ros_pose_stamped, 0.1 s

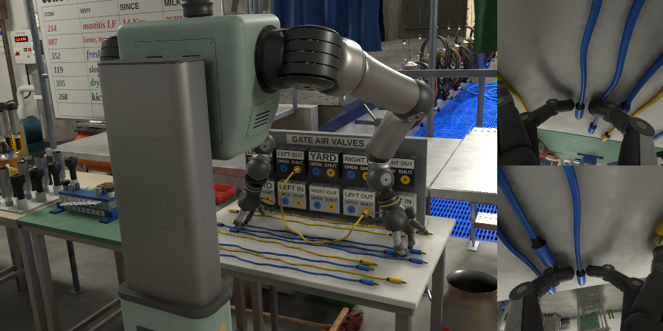R 552 -322 2, 5 -36 -93, 100 -5 8, 15, tips 0 -17 128, 23 103 129, 0 15 131, -23 103 129. L 548 235 3, 8 36 -93, -100 -1 -9, 18, tips 0 20 128, 23 -104 128, 0 -15 131, -23 -103 129. Base. Camera -842 -633 668, 83 49 -27, 50 -87 -6
right_pose: {position: {x: 0.5519, y: -0.3224, z: 0.0023}, orientation: {x: 0.718, y: 0.670, z: -0.106, w: 0.153}}
right_gripper: {position: 0.0150}
right_thumb: {thumb_x: 0.0000, thumb_y: -0.0172, thumb_z: 0.1281}
right_index: {index_x: 0.0230, index_y: 0.1025, index_z: 0.1288}
right_middle: {middle_x: 0.0000, middle_y: 0.0155, middle_z: 0.1306}
right_ring: {ring_x: -0.0230, ring_y: 0.1032, ring_z: 0.1286}
left_pose: {position: {x: 0.5479, y: 0.2353, z: 0.0029}, orientation: {x: -0.705, y: 0.684, z: 0.100, w: 0.159}}
left_gripper: {position: 0.0179}
left_thumb: {thumb_x: 0.0000, thumb_y: 0.0203, thumb_z: 0.1276}
left_index: {index_x: 0.0230, index_y: -0.1035, index_z: 0.1284}
left_middle: {middle_x: 0.0000, middle_y: -0.0153, middle_z: 0.1308}
left_ring: {ring_x: -0.0230, ring_y: -0.1026, ring_z: 0.1290}
base: {forward: 0.0000, left: 0.0000, turn_left: 0.000}

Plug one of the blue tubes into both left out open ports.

right_pose: {position: {x: 0.5527, y: -0.3231, z: -0.0003}, orientation: {x: 0.718, y: 0.670, z: -0.108, w: 0.156}}
right_gripper: {position: 0.0091}
right_thumb: {thumb_x: 0.0000, thumb_y: -0.0157, thumb_z: 0.1293}
right_index: {index_x: 0.0230, index_y: 0.1026, index_z: 0.1287}
right_middle: {middle_x: 0.0000, middle_y: 0.0105, middle_z: 0.1306}
right_ring: {ring_x: -0.0230, ring_y: 0.1038, ring_z: 0.1279}
left_pose: {position: {x: 0.5486, y: 0.2359, z: -0.0029}, orientation: {x: -0.704, y: 0.685, z: 0.100, w: 0.160}}
left_gripper: {position: 0.0146}
left_thumb: {thumb_x: 0.0000, thumb_y: 0.0207, thumb_z: 0.1289}
left_index: {index_x: 0.0230, index_y: -0.1019, index_z: 0.1299}
left_middle: {middle_x: 0.0000, middle_y: -0.0103, middle_z: 0.1308}
left_ring: {ring_x: -0.0230, ring_y: -0.1026, ring_z: 0.1286}
base: {forward: 0.0001, left: 0.0000, turn_left: 0.000}
